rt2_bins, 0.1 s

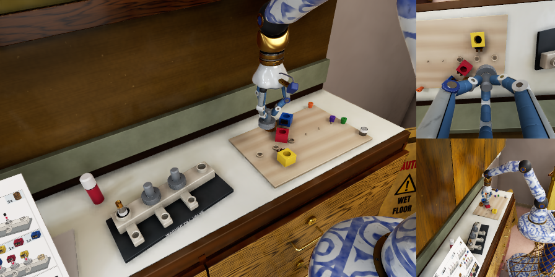R 475 -214 155, 1 -1 -100, 85 53 0, 16, tips 0 -15 146, 15 9 146, -14 8 146. Base. Camera 198 358 562, 53 -58 -62, -78 -61 -9

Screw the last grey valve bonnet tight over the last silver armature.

0 135 147 128 128 129 161 252 128 128 128 128 128 128 128 128 128 128 128 128
